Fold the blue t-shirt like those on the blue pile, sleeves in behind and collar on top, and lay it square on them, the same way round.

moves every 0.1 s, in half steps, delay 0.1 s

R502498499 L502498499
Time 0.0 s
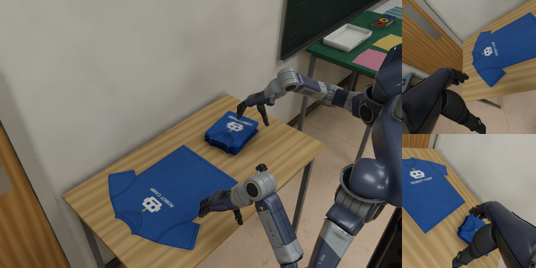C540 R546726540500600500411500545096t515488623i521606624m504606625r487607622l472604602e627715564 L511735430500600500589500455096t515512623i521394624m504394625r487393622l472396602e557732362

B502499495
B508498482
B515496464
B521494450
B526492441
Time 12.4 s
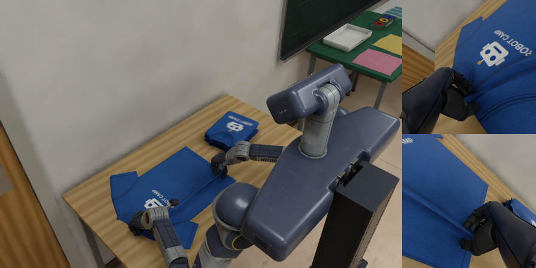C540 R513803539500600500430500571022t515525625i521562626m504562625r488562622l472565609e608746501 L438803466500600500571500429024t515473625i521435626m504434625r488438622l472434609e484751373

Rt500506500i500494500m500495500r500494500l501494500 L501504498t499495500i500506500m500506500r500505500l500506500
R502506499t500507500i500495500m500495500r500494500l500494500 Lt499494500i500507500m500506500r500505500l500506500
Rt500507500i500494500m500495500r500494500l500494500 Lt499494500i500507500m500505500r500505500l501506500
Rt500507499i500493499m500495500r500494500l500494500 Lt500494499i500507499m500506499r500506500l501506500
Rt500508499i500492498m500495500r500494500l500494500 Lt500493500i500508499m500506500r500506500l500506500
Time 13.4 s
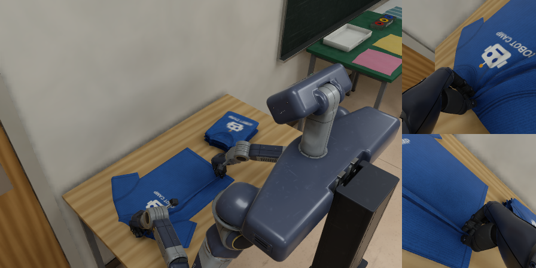C540 R513803539500600500430500571003t515532625i522551626m504550626r488548622l472549610e608746501 L438803466500600500571500429003t515465626i521447626m504447627r487452622l472451610e484751373

Lt503465485i498519492m501507495
Ri496482492 Lt504463483i498521491m501510495
hold
Ri497481491 Lm500510495
Rt504535484
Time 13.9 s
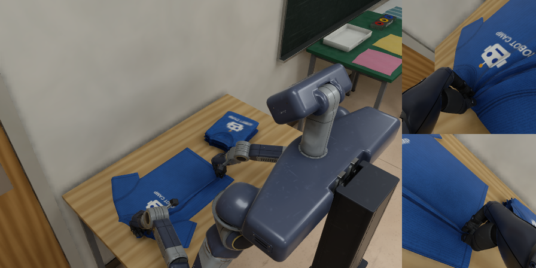C540 R513803539500600500430500571001t515534625i522549625m504551625r488548622l472549610e608746501 L439803466500600500570500429000t515463626i520447626m504447626r487453622l472451610e484751373

L499504498
Rm501490495
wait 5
L499506498
hold
L499504498500500500500
R502508499
hold
hold
R502506499
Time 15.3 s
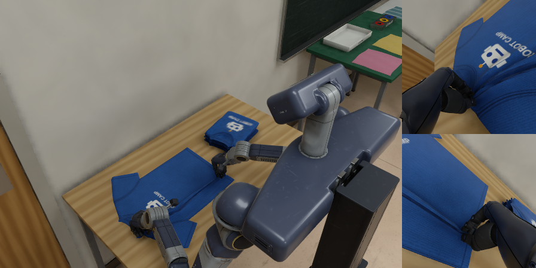C540 R513803539500600500430500571001t515534625i522550625m506551626r488548622l472549610e608746501 L439803466500600500570500429000t515463626i520447626m504447626r487453622l472451610e484751373

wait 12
R502500501 L501498496
R503492503 L501490496498500501500
R502480501 L501478496
R504468499 L503466495
R505458497 L505458495
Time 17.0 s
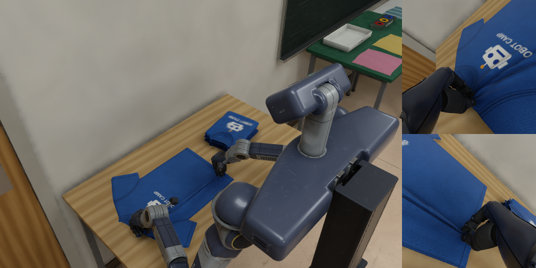C540 R513800539500600500430500571001t515535625i522550625m506551626r488548622l472549610e609745502 L438800465500600500570500429000t515462626i519447626m504447626r487453622l472451610e483751372

R505454497 L505454495
R503450497 L503450495
R503446495e503484520 L501446498e477486498
R503442495e504482522 L503444497e473484499
R503444497e501484520 L503444497
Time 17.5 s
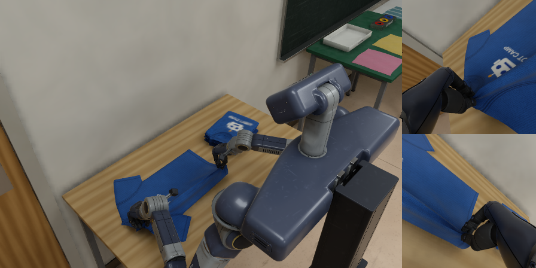C540 R514788539500600500430500571001t515535625i522550625m506551626r488548622l472549610e610743505 L439788465500600500570500429000t515462626i519447626m504447626r488453622l472451610e481749371

R503448497e499484519 L505448497
R505454495e498486517 L503452497
R505460495e498488515 L503458497
R503466497e497490513 L503466495
R502478499e498492509 L503480497
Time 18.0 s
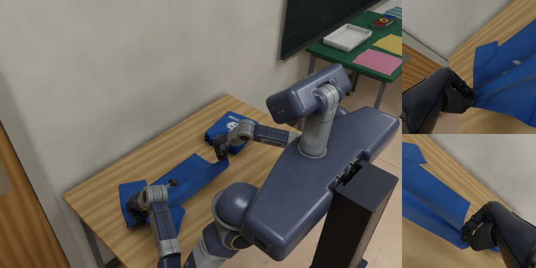C540 R515774538500600500430500571001t515535625i522550625m506551626r488548622l472549610e610739509 L440773464500600500570500429000t515462626i519447626m504447626r488453622l472451610e475746372

hold
hold
R501500498
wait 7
R502488499 L501488498
R503478497 L501478498
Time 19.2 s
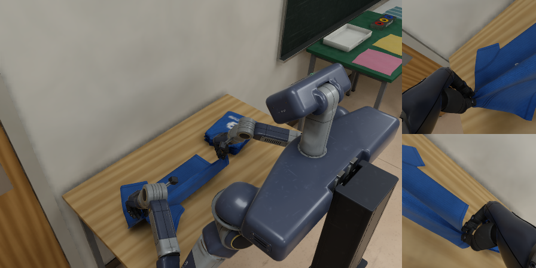C540 R515772538500600500430500571001t515535625i522550625m506551626r488548622l472549610e610738510 L440772464500600499570500429000t515462626i519447626m504447626r488453622l472451610e474745372

R503472497 L503472495
R503468497 L505468495
R505464495 L503464495
R505462495 L503462497
R505460497 L505460497
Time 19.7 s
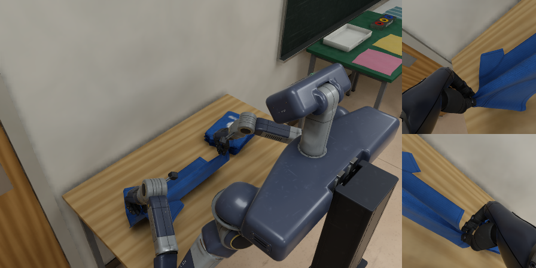C540 R515765537500600500430500571001t515535625i522550625m506551626r488548622l472549610e610736512 L440764463500600500570500429000t515462626i519447626m504447626r488453622l472451610e471743373

R505458497e497480519 L505458495
R505454495e496476522 L505454495
R505452495e493478521 L505452495
R505450495e491478521 L505450495
R505448497e491476521 L503450495
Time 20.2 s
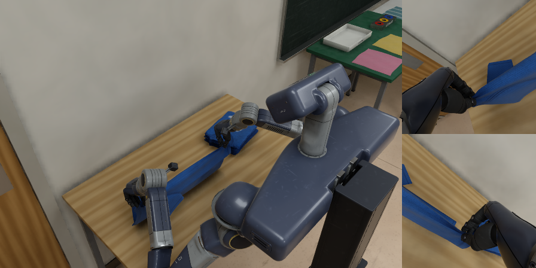C540 R516753536500600500430500571001t515535625i522550625m506551626r488548622l472549610e608731517 L441753462500600500570500429000t515462626i519447626m504448626r488453622l472451610e466738375

R505448495e489474522 L505448495
R505448495e489474522 L505448495
R505446495e489474522 L505448495
R505446495e489472520 L505446495
R505448495e489470520 L505448495
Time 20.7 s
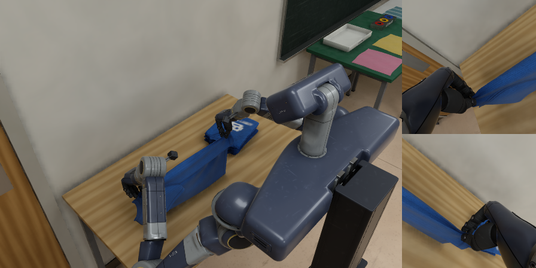C540 R517739535500600500430500571001t515535625i522550625m506551626r488548622l472549610e606724523 L442739461500600500570500429000t515462626i519447626m504448626r488453622l472451610e459731378

R505450497 L505450495
R505450497 L505450495e476466511
R505450495 L505450495e476464511
R505454495 L505454495e480468512
R505456497 L505456495e478462504
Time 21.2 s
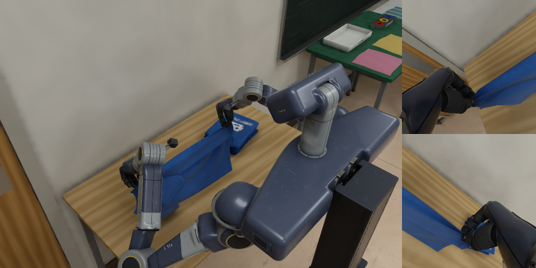C540 R518725535500600500430500571001t515535625i522550625m506551626r488548622l472549610e602715528 L443725460500600500570500429000t515462626i519447626m504448626r488453622l472451610e452722381

R505458497 L503458495e476452494
R505462495 L503462495e477446490
R505464497 L503464495e480448487
R505466497e503468510 L503468495502500499500e484452486
R503470495e509462510 L503472497e489460489
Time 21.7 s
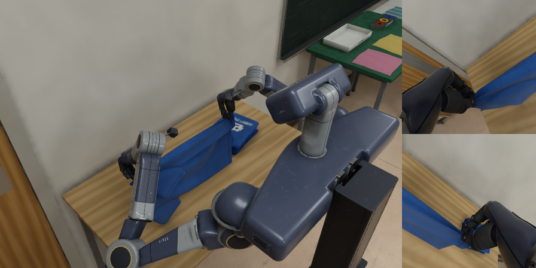C540 R519714534500600500430500571001t515535625i522550625m506551626r488548622l472549610e600708531 L444714460500600500570500429000t515462626i519447626m504448626r488453622l472451610e446709380

R503476497e508468506 L503476497e490468494
R504486499e505484505 L503484497
Re502496501 L501494498
hold
R501500498501500502500
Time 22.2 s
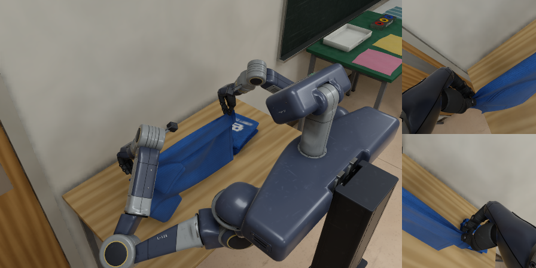C540 R520709534500600500430500571001t515535625i522550625m506551626r488548622l472549610e601702532 L444709459500600500570500429000t515462626i519447626m504448626r488453622l472451610e445702378

hold
hold
hold
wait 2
L503498497
hold
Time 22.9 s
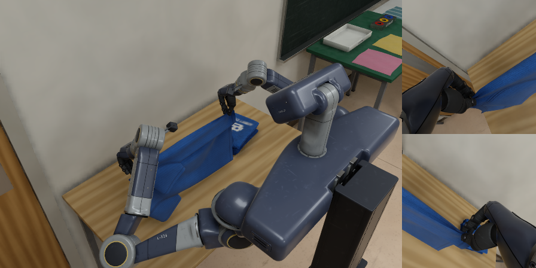C540 R520709533499600500430499571001t515535625i522550625m506551626r488548622l472549610e601702532 L444709459500600500570500429000t515462626i519447626m504448626r488453622l472451610e445702378

hold
hold
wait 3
R498506501 L500506500
R497514503499500498500 L497516503498500501500
R495520505 L495522505
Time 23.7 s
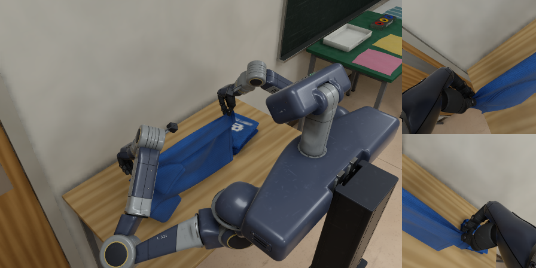C540 R519710534500600500430500571001t515535625i522550625m506551626r488548622l472549610e601702532 L444710459500600500570500429000t515462626i519447626m504448626r488453622l472451610e445703378

R495522505 L495522505
R494522508 L491522506
R489520511 L489520511
R485520514 L485520514
R484522517 L484522517
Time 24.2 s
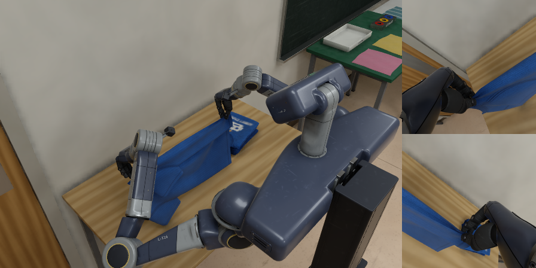C540 R517716536500600500430500571001t515535625i522550625m506551626r488548622l472549610e601706531 L442716462500600499570499429000t515462626i519447626m504448626r488453622l472451610e446706378

R482522517 L482522517
R480524520 L480524520
R480524520e494506500 L480526520
R480526520e494506500 L480526520
R479526522e489508499 L479526522e502504508
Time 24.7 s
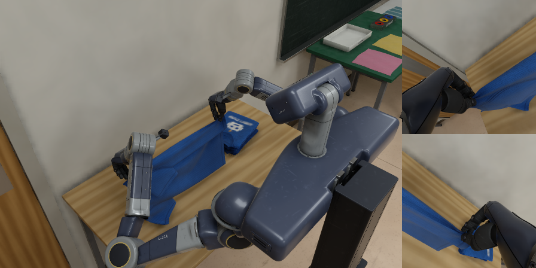C540 R511724542501600500430501571001t515535625i522550625m506551626r488548622l472549610e599709531 L436724468500600499570499429000t515462626i519447626m504448626r488453622l472451610e447710381

R479526522 L477526523
R477528523 L477528523
R477528523 L477528523
R477528523 L475528523
R478528525 L477528523
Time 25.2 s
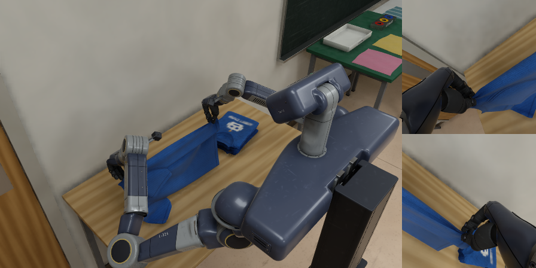C540 R505731548501600500430501571001t515535625i522550625m506551626r488548622l472549610e595711530 L429731474500600499570499429000t515462626i519447626m504448626r488453622l472451610e447712384

R478530525 L477530523
R475530523501500502500 L477530523
R477528523 L477528523
R477528523e482498501 L477526523
R477528523e482498501 L477528523e501500518
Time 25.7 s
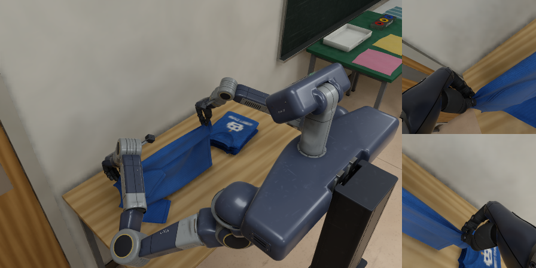C540 R498739556500600500430501571001t515535625i522550625m506551626r488548622l472549610e591714529 L422739481500600499570499429000t515462626i519447626m504448626r488453622l472451610e448714388

R479526522 L477528523e501500518
R479526522 L479526522e503502520
R481526522 L479526520e504502522
R480524520 L480524520
R480524520 L482524517
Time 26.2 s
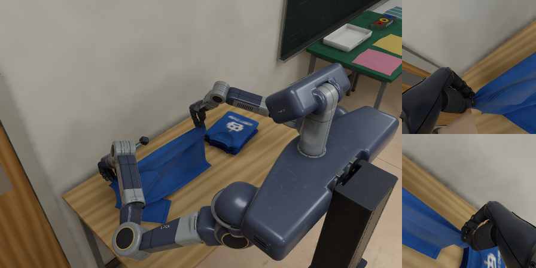C540 R490748563500600499430501571001t515535625i522550625m506551626r488547622l472549610e585714529 L415748489500600499570499429000t515462626i519447626m504448626r488453622l472451610e449714394

R482522517 L482522517
R484520517 L482520517
R486520516 L486518516
R485520514 L485518514
R487516514 L487518514
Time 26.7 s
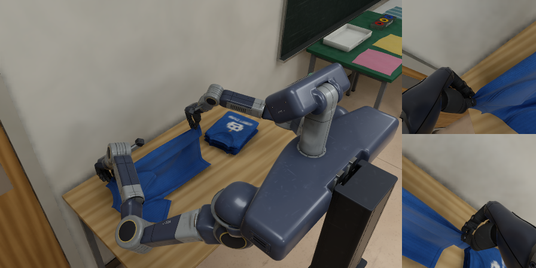C540 R485755568500600500430500571001t515535625i522550625m506551626r488547622l472549610e580714528 L410755494500600499570499429000t515462626i519447626m504448626r488453622l472451610e450715399

R489514511 L489516511
R491514511 L491514511
R492512508 L490510509
R495506503 L495504505
hold
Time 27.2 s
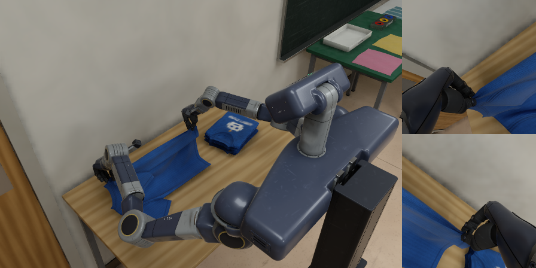C540 R482759571500600500430500571001t515535625i522550625m506551626r488547622l472549610e575714527 L407759497500600499570499429000t515462626i519447626m504448626r488453622l472451610e451715404

hold
hold
hold
hold
hold
hold
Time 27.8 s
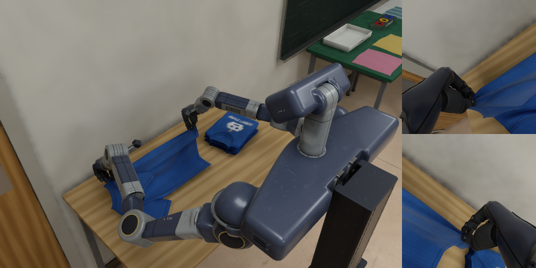C540 R482759572500600500430500571001t515535625i522550625m506551626r488547622l472549610e575714526 L406759498500600499570500429000t515462626i519447626m504448626r488453622l472451610e451715404

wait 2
L501498498
hold
R504498499 L501500498
R509502495 L506504492502500501500
R514506490502500501500 L511506489505500503500
R517508485503500503500 L515508486
R518510481503500503500 L516510483503500503500
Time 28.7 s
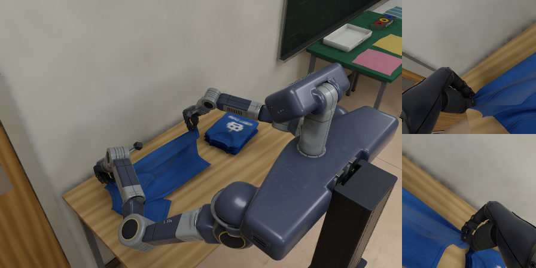C540 R483760570499600501430499571001t515535625i522550625m506551626r488547622l472549610e577716526 L408760496499600502570502429000t515462626i519447626m504448626r488453622l472451610e451717402

R520512480503500505500 L518514481503500505500e503516474
R520514480505498505500 L520516480505500505500e505518472
R521518480508500506500 L520518480508500506500
R523520477508500508500e536528488 L520520480508500508500
R525522477508500508500e538528486 L521522478508500508500
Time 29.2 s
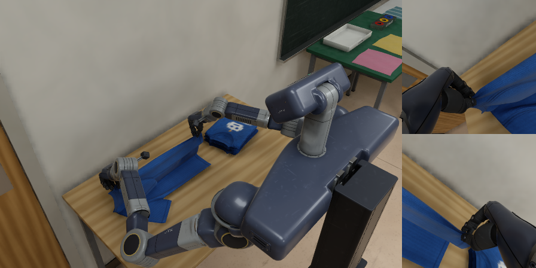C540 R488765565494600506430491571001t516535625i522550626m506551626r488547622l472549610e585723524 L412765492494600507570509429000t515462626i519447626m504448626r488453622l472451610e453723394

R525522477508500508500 L523522477508500508500
R523524477508500508500 L523524477508500508500
R523526477508500508500 L521526478508500508500
R523526477509500510500 L521528478508500508500
R521528478509500510500 L521526478509500510500
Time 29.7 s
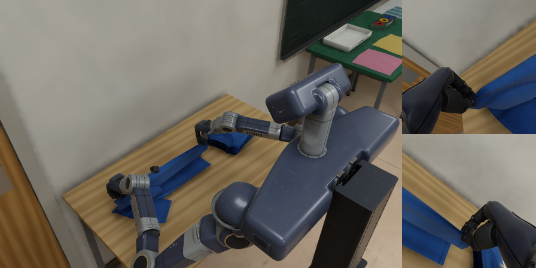C540 R494771560486598514431480570001t516535625i522550626m506551626r488547622l472549610e596732518 L418772486486598515569521430000t515462626i519447626m504448626r488453622l472451610e459733384

R521528480508500508500 L520526480509500510500
R521526480508500506500 L520526480508500508500
R521524480508500506500 L520528480508500506500e535528476
R520524480508500508500 L518526481506500507500
R518524483506500509500e521524461 L516522483506500507500
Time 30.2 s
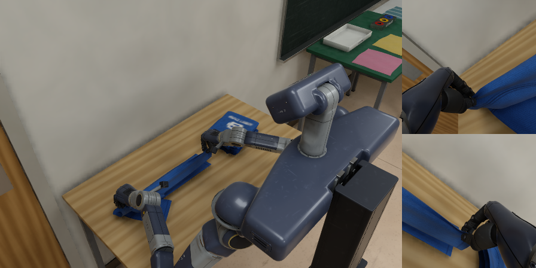C540 R499779554478595522433469568001t516535625i522550626m506552626r488547622l472549610e604743507 L422779481478595523567531433000t515462626i519447626m504448626r488453622l472451610e470743376

R516522483506500507500 L516520483506500507500
R517520485505500505500 L514520484506500507500
R515518486505500505500 L513518486506500507500
R511514489505500505500 L511516489505500505500
R510512491505500503500 L510512491505500503500
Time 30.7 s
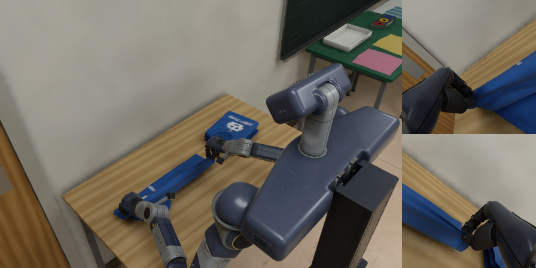C540 R502784551473593527435462566000t515536625i522550626m506552626r488547622l472549610e608749495 L426784478473592527565539434000t515462626i519447626m504448626r488453622l472451610e482750372

R507506494502500501500 L507506494
R503502497 L503502497
hold
hold
hold
hold
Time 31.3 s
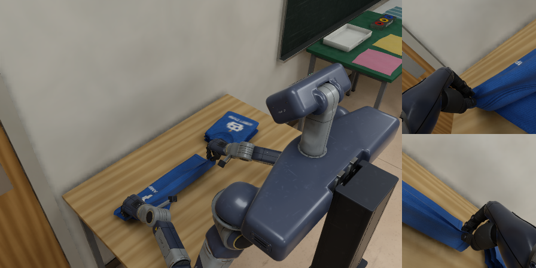C540 R503786550472592529436460565000t515536625i522550626m506552626r488547622l472549610e609751491 L427786477472591529564541435000t515462626i519447626m504448626r488453622l472451610e486752371

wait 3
R505502495502500501500 L503502495501500502500
R506508492503500503500 L506508492501500504500
R508512492503500503500 L510512491503500503500
R510516491503500503500 L509514489503500503500
R511518489503500503500 L509518489503500503500
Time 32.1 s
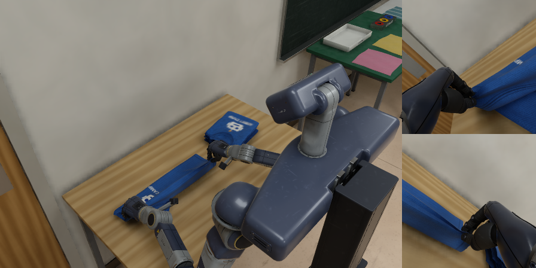C540 R504788549470591530436458565000t515536625i522550626m506552626r488547622l472549610e610753487 L428788476470591530564542436000t515462626i519447626m504448626r488453622l472451610e489753370

R511520489503500503500 L509520487503500503500
R513520488503500503500 L512520484503500505500
R514518484503500505500 L516518483503500505500
R518516483505500505500 L518516483503500503500
R518514483505500503500 L518516483503500503500
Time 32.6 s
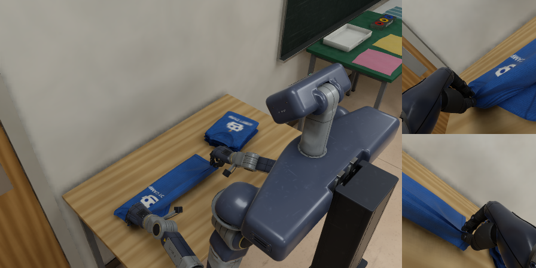C540 R507793546467589533438453563000t516536625i522550626m506552626r488547622l472549610e610756476 L431793473467588533562547437000t515462626i519447626m504448626r488453622l472451610e500756370

R518514483503500503500e512502476 L518516481503500503500
R518512483503500503500 L516514481503500503500
R518510483 L516508483
R518506483 L518506483e507496481
R516506483e524492504 L516506483e500494477
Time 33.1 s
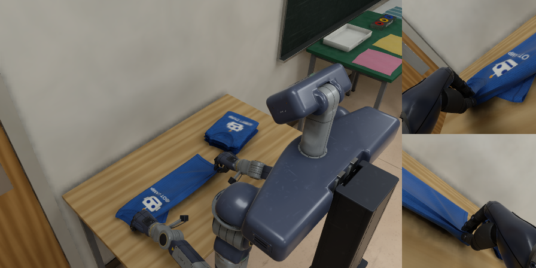C540 R512797541464586536440450562000t516536625i522550626m506552626r488547622l472549610e613757467 L435797469464586536560550438000t515462626i519447626m504448626r488453622l472451610e510758368

R514506484e526490512 L514506484e496494478
R513504486e522492511 L513504488e492492479
R512502491e517492510 L511502489e491492482
R507502494 Le493496489
L503500495
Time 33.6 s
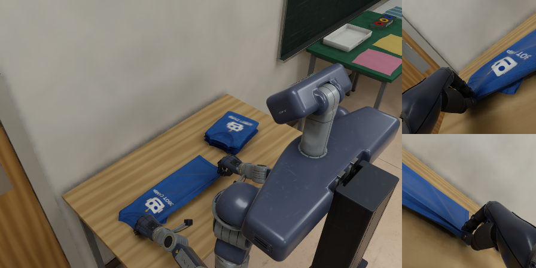C540 R515798538465586536440450562000t516536625i522550626m506552626r488547622l472549610e618755469 L439798465464586535560550438000t515462626i519447626m504448626r488453622l472451610e509756362

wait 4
R501498498
hold
hold
R505500497499498498500 L505500497
R509502494 L507502494499500498500e489494489
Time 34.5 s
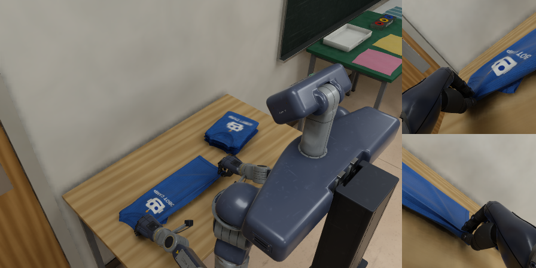C540 R515798538465586536439450562000t516536625i522550626m506552626r488547622l472549610e619755469 L439799465464587535560550438000t515462626i519447626m504448626r488453622l472451610e509756362

R508504492498500499500e512492515 L508504492499500496500e482492486
R508504492497500497500e514490521 L508504490e484492486
R508502492e513492519 L508502490498498499500e486492487
R508502492498500499500e510492516 L508502492497500497500
Re507496511
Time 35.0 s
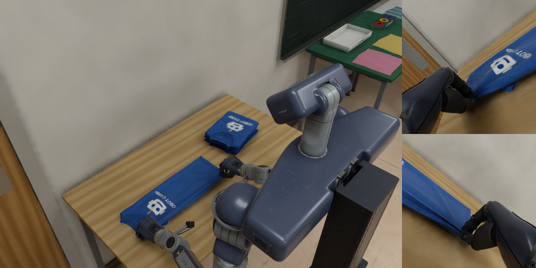C540 R517800536466588534438452562000t516536625i522550626m506552626r488547622l472549610e622753473 L441800463466588534562548438000t515462626i519447626m504448626r488453622l472451610e506754358

hold
hold
hold
Rt503529487i497484492m499492495r500502500l500502500 Lt503468485i500519492m501507496r500498500l499498500
R502500499502502499500t501512495i499500499m498503498r500507500l498509501e500498506 L502500499501498502500t501487494i501504498m500496499r500493500l499493501e498498501
Rt500493499i500516501m498516499r500517500l499520501e500498506 Lt500508498i501489499m500486500r499483500l499481501e498498501
